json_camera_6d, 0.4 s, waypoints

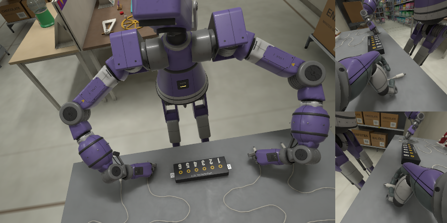R -96 272 1030, 15 20 97, 99 -8 -14, 0, tips 19 35 105, 20 56 107, 6 44 71, -10 40 64. L 417 196 949, 12 20 97, 99 -13 -9, 16, tips 17 -25 106, 17 -69 107, 6 -43 74, -10 -40 66. Base. Camera 941, -15 -62 -77
{"right": {"position": [-0.096, 0.272, 1.030], "rotation": [-0.046, -0.977, 0.207, 0.987, -0.076, -0.140], "gripper": 0.000, "thumb": [0.019, 0.035, 0.105], "index": [0.020, 0.056, 0.107], "middle": [0.006, 0.044, 0.071], "ring": [-0.010, 0.040, 0.064]}, "left": {"position": [0.417, 0.196, 0.949], "rotation": [-0.112, -0.970, 0.214, 0.987, -0.133, -0.089], "gripper": 0.016, "thumb": [0.017, -0.025, 0.106], "index": [0.017, -0.069, 0.107], "middle": [0.006, -0.043, 0.074], "ring": [-0.010, -0.040, 0.066]}, "base": [0.000, 0.000, 0.000]}

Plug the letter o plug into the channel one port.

{"right": {"position": [-0.099, 0.260, 1.017], "rotation": [-0.047, -0.978, 0.205, 0.987, -0.076, -0.139], "gripper": 0.000, "thumb": [0.018, 0.038, 0.105], "index": [0.020, 0.052, 0.105], "middle": [0.006, 0.044, 0.066], "ring": [-0.010, 0.041, 0.059]}, "left": {"position": [0.417, 0.196, 0.949], "rotation": [-0.112, -0.970, 0.214, 0.987, -0.134, -0.089], "gripper": 0.016, "thumb": [0.017, -0.025, 0.106], "index": [0.017, -0.069, 0.108], "middle": [0.006, -0.044, 0.074], "ring": [-0.010, -0.040, 0.067]}, "base": [0.000, 0.000, 0.000]}
